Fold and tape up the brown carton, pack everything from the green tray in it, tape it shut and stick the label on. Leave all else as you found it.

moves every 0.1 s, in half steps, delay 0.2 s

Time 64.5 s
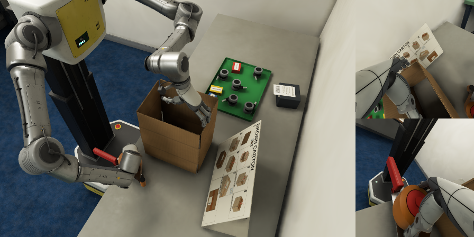C553 R445790405500600500477500597103t509493633i526614633m507610635r490606632e398684356 L506708413469594514414466538104t506539615i524358611m506357612r488357608e512664504

R499502502t494534499
Rt494535499
Rt494534499
Rt494533499r500495501
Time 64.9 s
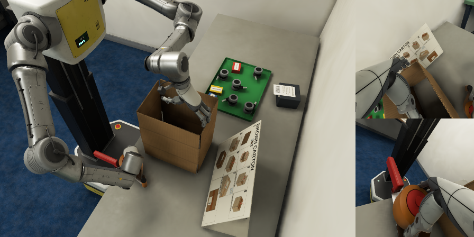C553 R446794405500600499474500596104t509493633i527615632m508611635r490607631e399686358 L506708413469594514414466538104t506539615i524358611m506357612r488357608e512664504

R499498502t496517501i497480504m500484500r500497501 L500494504
Rt500501500i500500501m500499500r501500500 L501486507
R500496504t500501500i499500500m500500501r500501500 L502480513
Rt500500499i500498501m500500501 L502480513
R499494502i499497500r500501500 L503480511
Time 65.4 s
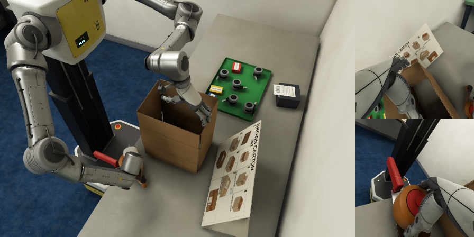C553 R446794404500600499474501597104t509493633i527618632m508612635r490608632e399686358 L506707413469594514414466538104t506539615i524358611m506357612r488357608e512664504

R499492502t500500501m500500499 L503480511
R499466502t499496501i499503497m500504497r500505499 L502480513
R499418502t499491498i499511493m500509494r499510497 L501480510
R497386498500508500500t499488494i499514491m499511493r499512495 L501484507
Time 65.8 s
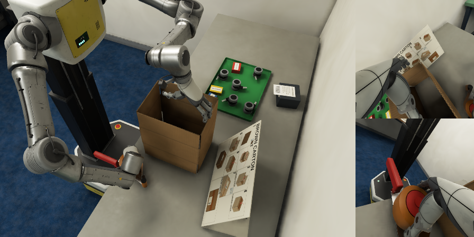C553 R446794405500600499474500597104t509492632i527617631m508613636r490609632e399686358 L507703415469594514414466538104t506539615i524358611m506357612r488357608e513662506

R489378491500520500500t499490494i499512492m499510494r499510494 L496492503
R477382480502530501500m499505498r499507496 L493500496
R467386465502538501500t500498498i499502499m500501500 L493506492
R460390457502544501500t500499499i500499501m500499501 L493512492
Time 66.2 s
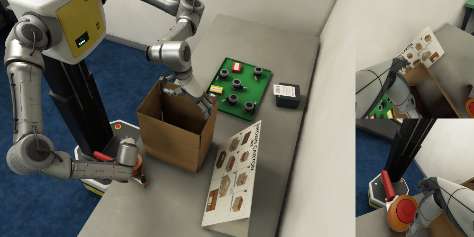C553 R445772403500600499481501598104t507479628i526631622m507624628r489621626e393670350 L507700416469594514414466538104t506539615i524358611m506357612r488357608e514660506

R457394453502546501500i500498502 L494516494
R455394452500546500500i500497502 L497516498
R455396452500544500500i500497502 L497516501
R454404451502538501500i500497502 L498518503
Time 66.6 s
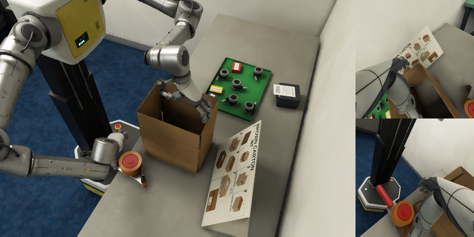C553 R437748394500600499512501599104t507478627i525632622m507625628r489625625e372650345 L506703413469594515414465538104t506539615i524358611m506357612r488357608e513662504

R452414446502530501500i500497503 L498520503
R460442457500518500500 L499514502
R481474480500508500500i500497502
R496494495i500497502
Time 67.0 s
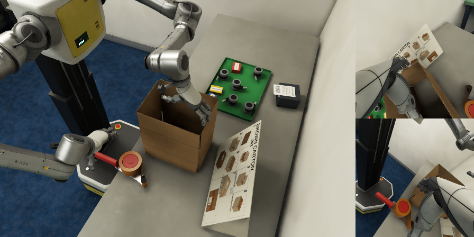C553 R427727383500600500539500592104t507478627i525628625m507625628r489625625e350630349 L506707413469594514414465538104t506539615i524358611m506357612r488357608e512664504

hold
hold
hold
hold
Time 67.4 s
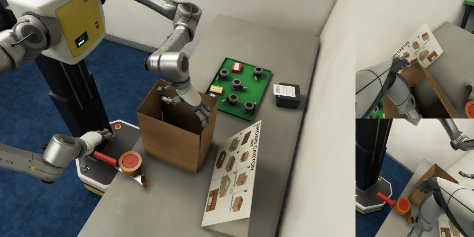C553 R425724380500600500542500591104t507478627i525625627m507625628r489625625e347626351 L506708413469594514414465538104t506539615i524358611m506357612r488357608e512665504

R495498504 L496496507
hold
hold
hold
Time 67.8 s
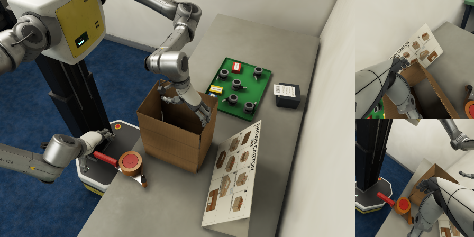C553 R424724380500600500542500591104t507478627i525624628m507625628r489625625e347626351 L506708413469594514414466538104t506539615i524358611m506357612r488357608e512665504

L498498503 B500502499
B502510494
B504521487
B506532480
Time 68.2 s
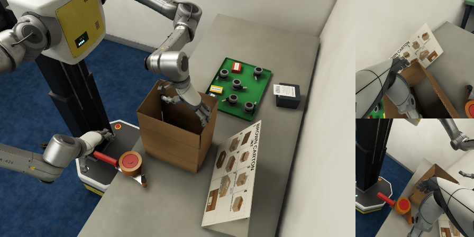C553 R424724380500600500542500591104t507478627i525624628m507625628r489625625e347626351 L506708413469594514414466538104t506539615i524358611m506357612r488357608e512665505

B509542474
B511551468
B512557464
B513561462
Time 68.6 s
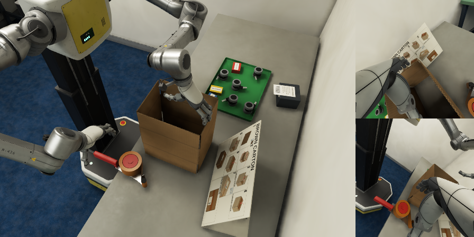C553 R425724389500600500547500588104t507478627i525624628m507625628r489625625e347626364 L508708417470594516416466543104t506539615i524358611m506357612r488357608e520665508

B514563461
B514562460
B513561461
B512557464
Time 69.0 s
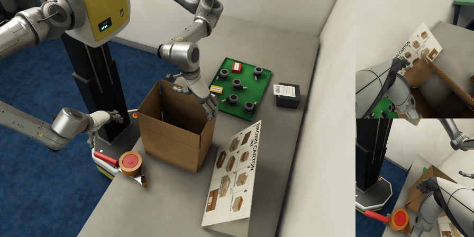C553 R429724406500600500557500582104t507478627i525624628m507625628r489625625e348626390 L515708424472594519422466552104t506539615i524358611m506357612r488357608e537665513

B511550469
B509541474
B506532480
B504521487
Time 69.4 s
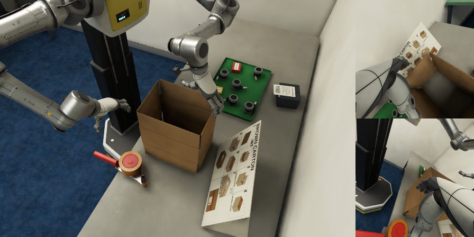C553 R435724421500600500566500575104t507478627i525624628m507625628r489625625e351626414 L522708430474594522428466560104t506539615i524358611m506357612r488357608e553665515

B502510494
hold
hold
hold
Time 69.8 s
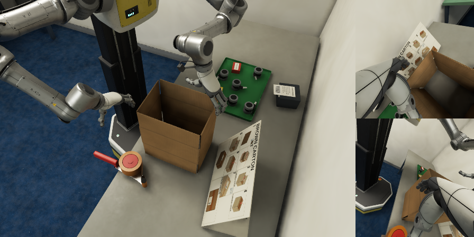C553 R437724427500600500569501572104t507478627i525624628m507625628r489625625e354626424 L525708432475594523431466564104t506539615i524358611m506357612r488357608e559665516

hold
hold
hold
hold
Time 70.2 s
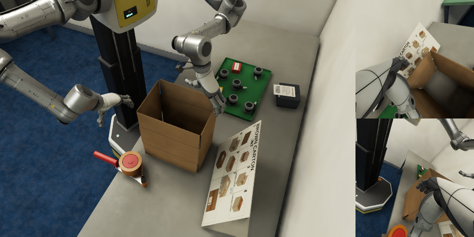C553 R436724426500600500569500572104t507478627i525624628m507625628r489625625e354626424 L524708431475594524431466563104t506539615i524358611m506357612r488357608e559665516

hold
R521498520i500498501m500498501r500498501 L499526506
R544498539500498500500t501504501i500495503m500494503r500494503 L502552509498498500500
R550498540t501508504i500492505m500491505r500491505 L502556509
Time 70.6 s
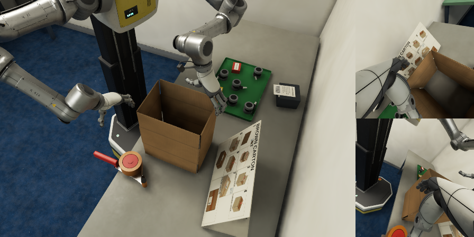C553 R437724427500600500569500572104t507478627i525624628m507625628r489625625e354626424 L524708432475594524431466563104t506539615i524358611m506357612r488357608e559665516

R541496532t501510506i500490506m500495503r500495503 L501544508
R533496518t501508505i500495503m500495503r500496503 L488532510
R529498507t500503501i500496502m500495502r500496502 L477518512
R527498497t500503501m500499500r500496502 L473506515500500500500
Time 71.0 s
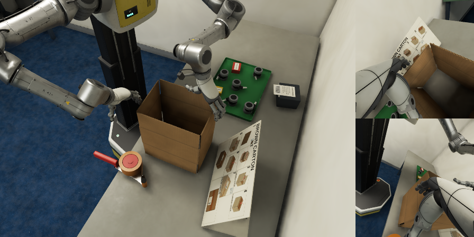C553 R446724433499600500568501573104t508485631i525617633m507617633r489617629e359631419 L525719433475594523430466563104t506539615i524358611m506357612r488357608e559671518

R528496491500498498500t500507502i500495502m500500499 L473500515
R531498487500496500500t500513503i500493502m500499500 L475498516
R530502489t500517503i500491502m500496500 L475500516
R530504489500498500500t499512502m500495502 L473502515i502503503
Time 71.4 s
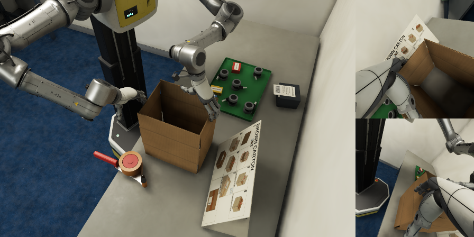C553 R452724433500600500568500574104t509490633i525612635m506615633r490612631e363634416 L519722435475594523430466563104t506539615i524356610m506357612r488357608e558674519

R528506489t498489497i500507498m500500501 L469504515
R527510487498498500500t498485497i500509498m500502501r497503500 L468508517i503506505e491506494
R527512487498498500500r496504499 L468510517i503507506e492506497
R526514489498498500500 L468516517495502495500i503508506
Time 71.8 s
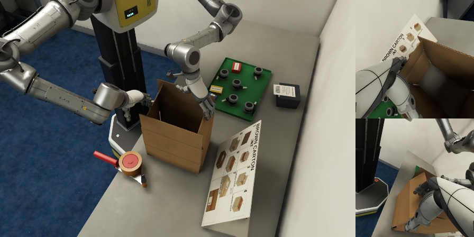C553 R458725430500600501566500575086t511505636i525604637m507611635r492611632e369638413 L515722437475594522430466563104t506539615i523353608m506357612r488357608e556676518

R526516489r495504499 L466524518490502490500i503509507
R524518490498500500500 L465534522483502483500i503510507
R522520492498498500500r494503500 L465544524478504476500i503511508m501501501
R520524491r494503500 L467552522476504473500
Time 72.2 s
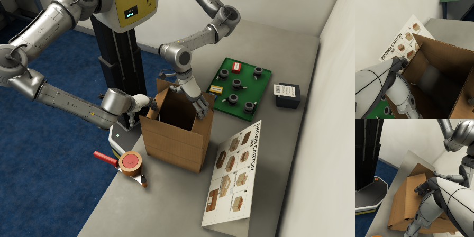C553 R464729427500600500563500577104t509490633i525613635m507613635r492612631e374642410 L508726440479596519428472563104t506539615i524354609m506357612r488357608e555679518

R516522491498500500500r493503500 L472552519478502476500i503510507m500501500
R510500490498500502500r494502500 L479546513486502485500i503510506e484522499
R504474489495502505500r495500500 L484536507
R503454486493504507500 L489530506m500499500
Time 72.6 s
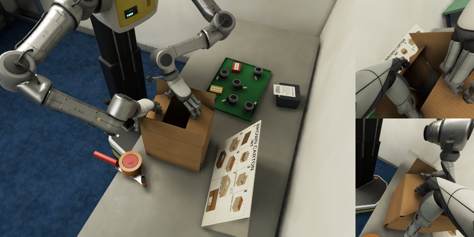C553 R468733425501600500562499579104t509490633i525613635m507613635r489615631e379646409 L503736443498600502425497566104t506539615i525357612m507358613r488357608e551686520

R501438484490504508500r503498500 L493532507i501504503
R502424476490504510500r504498500 L493532507
R506420469488504512500r504499500e517450497 L493530507i500502502
R519434453485506514500 L493526505i500501501
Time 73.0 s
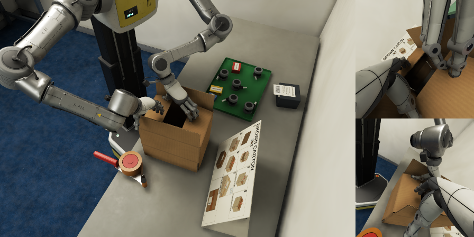C553 R469724421496600496563506577104t509490633i525613635m507613635r485615631e379640408 L501743444500600500425500567104t506540614i526362614m507357612r488357608e549689520

R534450437481506517500 L495522505i500501501
R544466429478506520500 L495518503i500501501
R548474425478508520500 L497512504i500500501
R548476425478508518500 Li500499500m500501501
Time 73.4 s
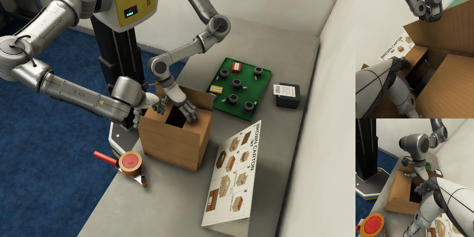C553 R472710410486598485565521573104t509490633i525613635m507613635r489614631e385632407 L500747444500600500426500567104t506539615i526361614m506356612r488357608e547691520

R543476431478506518500 Li500499499
R526484460486504512500 Li500499499m500502501
R510494490 Li500499498m501502501
Li499498499
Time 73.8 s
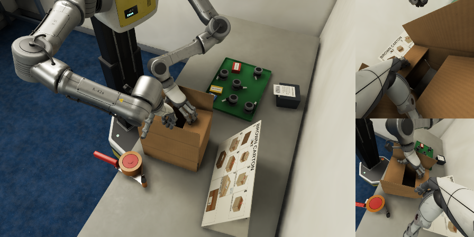C553 R482705392471591472564541565104t509490633i525613635m507613635r489614631e402629404 L500748444500600500426500567104t506539615i525360614m506356612r488357608e547691520

R497498504498500500500 Li499498499m501502502
hold
Lm501503502
R501502504500498500500 Lm501503502
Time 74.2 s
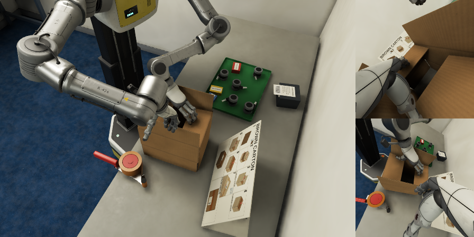C553 R483704390469590470564543563104t509490633i525613635m506613635r489614631e404629404 L500748444500600500426500567104t506539615i525358612m506356611r488357608e547691520

R499518504500492500500
R499532504500486500500
R499534504 Lm501503503
R501526506
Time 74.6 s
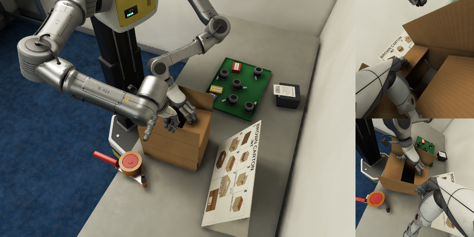C553 R483706390470590469562544565104t509490633i525613635m506613635r489614631e404629404 L500748444500600500426500567104t506539614i525358612m506357611r488357608e547691520

R505516517
R509508530
R512502535500498498500
R512502535503498496500 L499508504m501504502
